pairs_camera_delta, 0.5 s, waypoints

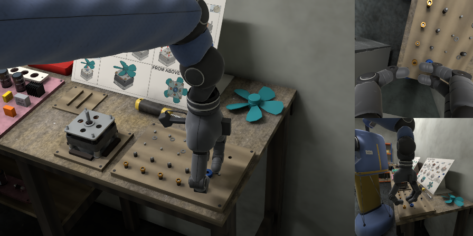R 59 120 1020, 6 79 61, 26 -60 75, 18, tips 0 -21 159, 15 20 160, -15 20 160. Camera 766, -7 -78 -62

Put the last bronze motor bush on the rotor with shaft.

position x=+0 y=+21 z=+17 rotation rx=-0.1 ry=-0.1 rz=-0.2 grip=+1 thumb thumb_x=+0 thumb_y=+0 thumb_z=+0 index index_x=+0 index_y=+0 index_z=+0 middle middle_x=+0 middle_y=+0 middle_z=+0
